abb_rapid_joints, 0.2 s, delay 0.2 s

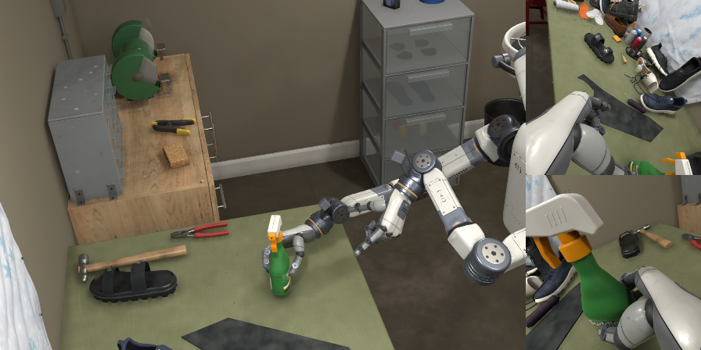R joints 53 11 -33 50 -137 25 -124, 716 -58 75, 43 76 -49, 89 -45 9, 45, tips 16 18 124, 20 78 125, 4 78 126, -13 78 122, -28 74 109. L joints 89 22 -66 104 37 -116 168, 549 76 277, 81 -31 -50, -14 -93 34, 72, tips 15 12 123, 15 -106 124, 6 -44 74, -10 -40 66, -22 -39 60. Torso joints 443. Camera 885 1317 1349, -9 -81 -57, -98 17 -8
T_ROB_R: MoveAbsJ [53.0,11.5,-33.1,49.5,-136.7,24.6,-124.5], vmax, fine, tool0;
T_ROB_R: g_MoveTo 45.1;
T_ROB_R: Set_thumb [15.5,17.9,124.1];
T_ROB_R: Set_index [20.4,77.8,125.2];
T_ROB_R: Set_middle [4.1,78.2,125.5];
T_ROB_R: Set_ring [-13.5,77.9,122.0];
T_ROB_R: Set_little [-27.8,73.6,109.2];
T_ROB_L: MoveAbsJ [88.8,22.3,-66.1,104.1,36.6,-115.7,167.7], vmax, fine, tool0;
T_ROB_L: g_MoveTo 71.9;
T_ROB_L: Set_thumb [15.5,12.1,122.7];
T_ROB_L: Set_index [15.1,-105.9,123.6];
T_ROB_L: Set_middle [6.1,-43.6,74.3];
T_ROB_L: Set_ring [-10.3,-39.9,65.7];
T_ROB_L: Set_little [-21.5,-39.1,59.7];
Set_torso [442.7];

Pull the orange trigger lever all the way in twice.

T_ROB_R: MoveAbsJ [52.9,10.8,-34.7,46.1,-135.6,21.1,-125.0], vmax, fine, tool0;
T_ROB_R: g_MoveTo 30.6;
T_ROB_R: Set_thumb [18.0,52.9,112.8];
T_ROB_R: Set_index [20.2,58.6,121.4];
T_ROB_R: Set_middle [4.8,68.2,123.5];
T_ROB_R: Set_ring [-13.1,72.5,121.2];
T_ROB_R: Set_little [-27.0,72.4,109.1];
T_ROB_L: MoveAbsJ [88.8,22.3,-66.2,104.2,36.5,-115.7,167.8], vmax, fine, tool0;
T_ROB_L: g_MoveTo 71.6;
T_ROB_L: Set_thumb [15.5,12.0,122.8];
T_ROB_L: Set_index [15.2,-106.3,123.7];
T_ROB_L: Set_middle [6.2,-43.6,74.4];
T_ROB_L: Set_ring [-10.3,-39.9,65.8];
T_ROB_L: Set_little [-21.2,-39.1,59.0];
